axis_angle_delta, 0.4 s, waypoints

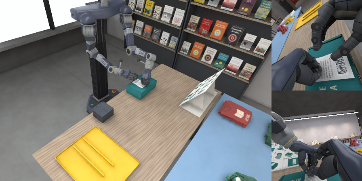R 498 -46 152, 73 59 -35, 65 -43 63, 26, tips 15 26 125, 21 67 125, 4 67 125, -13 68 121, -27 70 109. L 560 -18 92, 1 0 -100, -42 91 0, 0, tips 14 -41 122, 22 -49 125, 4 -49 124, -13 -51 121, -27 -53 110. Base. Camera 1303 -1011 1088, -48 58 -66, 73 68 7

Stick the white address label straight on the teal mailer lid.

right position: -0.4 -0.6 0.3; rotation: -0.99 0.05 0.13 5.7; gripper: 2.6; thumb: 0.0 0.1 0.0; index: 0.0 0.0 0.0; middle: 0.0 0.1 0.0; ring: 0.0 0.0 0.0; little: -0.1 0.0 0.0
left position: -0.1 0.1 -0.2; rotation: 0.63 0.77 -0.07 0.4; gripper: 0.0; thumb: 0.1 -0.2 0.0; index: 0.0 -0.1 0.0; middle: 0.0 0.0 0.0; little: 0.0 0.0 0.0
base: 0.0 0.0 0.0
